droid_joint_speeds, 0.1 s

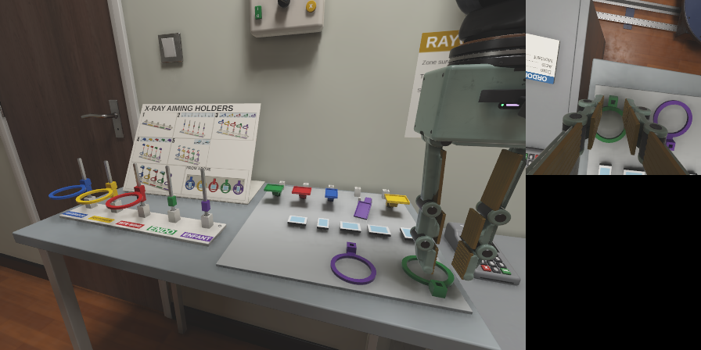R joints 51 36 110 0 34 128, 482 -552 71, 0 0 -100, -2 100 0, 32. Torso joints 50. Camera 135 -400 284, 90 30 -31, 31 -95 -1

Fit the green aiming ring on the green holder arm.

[0.00, 0.05, 0.00, 0.01, -0.04, 0.04, 0.82, 0.000]
